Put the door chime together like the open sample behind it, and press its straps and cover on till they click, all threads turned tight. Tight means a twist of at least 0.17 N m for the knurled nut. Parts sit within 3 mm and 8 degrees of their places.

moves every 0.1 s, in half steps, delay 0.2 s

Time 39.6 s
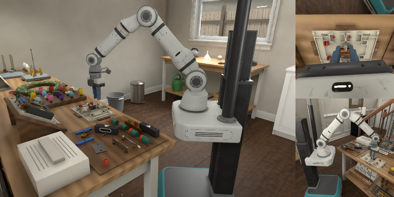C519 R431598525499600500576501435025e505480514

R603500405499482498500
R605498404500482500500
R603498402500482500500
R602500404499482498500
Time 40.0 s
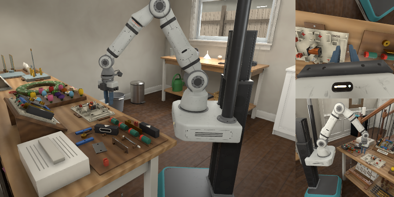C519 R452598505499600500583501445025e518471505

R602500404499482498500
R599502406499482498500
R589508417499484498500
R571516433497486500500
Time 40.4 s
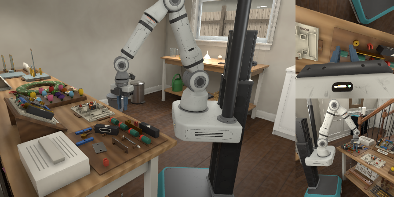C519 R473598485499600500590501456025e531466499

R543526458
R519532479
R503524492
hold
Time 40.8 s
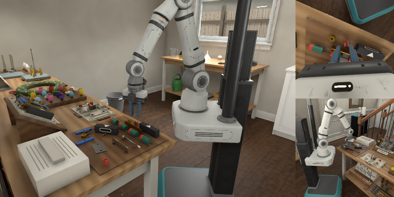C519 R486602474499600499593501463025e533466494

R500498500500498500500
hold
R498500501
hold
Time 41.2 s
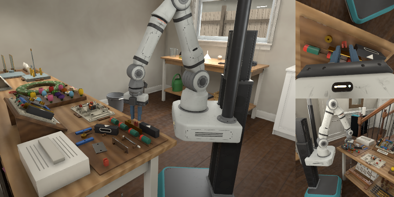C519 R486604473499600499593501464025e532467494

hold
R500510500
R500522500502502499500
R500528500
R500524500500500500475
